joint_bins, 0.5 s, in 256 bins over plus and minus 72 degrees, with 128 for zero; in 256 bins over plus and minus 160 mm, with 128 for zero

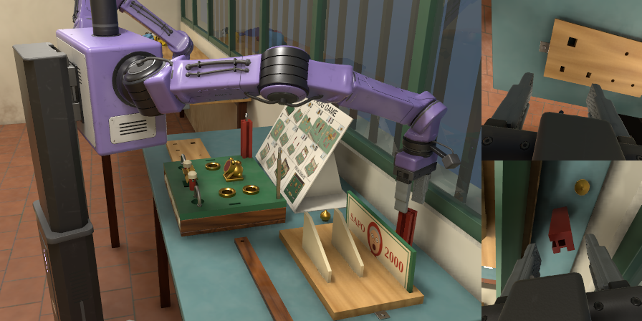R joints 114 55 36 59 -36 -83 -84, 556 -544 144, 0 0 -100, 99 17 0, 58. L joints 165 49 -6 123 -47 -60 31, 401 370 171, 0 0 -100, -20 -98 0, 69. Torso joints 787. Base. Camera -274 -1202 653, 47 80 -38, 86 -50 0

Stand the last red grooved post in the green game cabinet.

116 125 128 124 128 139 121 158 128 128 128 128 128 128 128 187 128 128 128 128
